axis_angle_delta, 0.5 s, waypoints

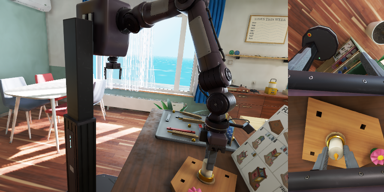R -20 -690 89, 0 0 -100, -88 -48 0, 32. L 301 236 218, 0 0 -100, 94 -35 0, 110. Base. Camera -531 -825 422, 74 63 -25, 66 -75 7

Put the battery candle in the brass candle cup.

right position: 0.1 0.0 -0.4; rotation: -0.92 -0.32 -0.22 0.1; gripper: 2.2
left position: 0.0 0.0 0.0; rotation: -1.00 0.06 -0.06 0.1
base: 0.0 0.0 0.0
